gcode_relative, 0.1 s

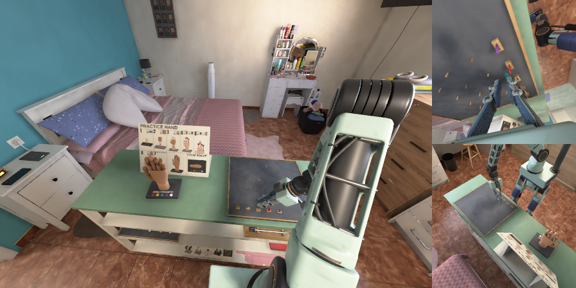R 394 -56 853, 13 48 -87, -97 25 0, 17. Base. Camera 4 142 1544, 76 6 -65, 8 -100 0

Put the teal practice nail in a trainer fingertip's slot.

G91 G1 X1.6 Y-0.5 Z-0.2 A0.0 B0.0 C0.0 S17.0
